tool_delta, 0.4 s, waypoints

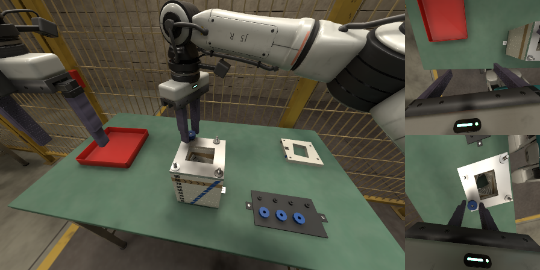R -37 267 314, 0 100 0, -56 0 -83, 40. L -294 207 224, 0 100 0, 100 0 -3, 128. Base. Head 1 41. Camera 473, 0 65 76, 100 0 0

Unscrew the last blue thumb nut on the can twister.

R500500500500500607500 L500500500 B500500500
